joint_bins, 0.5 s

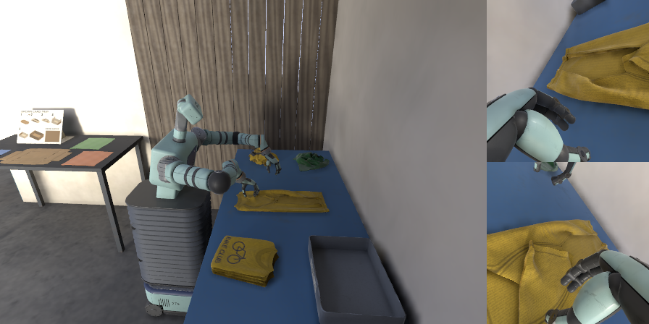R joints 100 59 -87 133 73 -84 113, 453 -70 72, 0 0 -100, 95 31 0, 35, tips 12 16 104, 18 63 105, 4 63 105. L joints 67 58 -42 109 84 -87 59, 571 154 94, 1 0 -100, -90 44 0, 33, tips 13 -17 104, 18 -62 105, 3 -63 105. Torso joints 165. Base. Camera 566 -1331 848, -10 90 -42, 99 10 -2

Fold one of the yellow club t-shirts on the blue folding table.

120 148 128 148 118 136 118 109 128 128 128 128 128 128 128 128 128 120 133 115 183 112 106 195 106 128 128 128 128 128 128 128 128 128 128 128 128 128
